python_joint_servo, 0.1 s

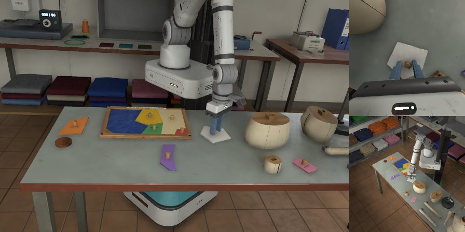R joints -67 40 119 -1 21 -26, 242 414 763, 0 0 -100, 100 7 0, 30. Torso joints 467. Base. Camera 1059 948 1294, -66 -60 -45, -70 71 7
arm.servo_j([-1.161, 0.699, 2.080, -0.016, 0.364, -0.462])
arm.gripper.move(0.030)
torso.move(0.467)
base.move(0.000, 0.000, 0.000)

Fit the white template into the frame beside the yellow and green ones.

arm.servo_j([-1.161, 0.698, 2.080, -0.016, 0.365, -0.462])
arm.gripper.move(0.000)
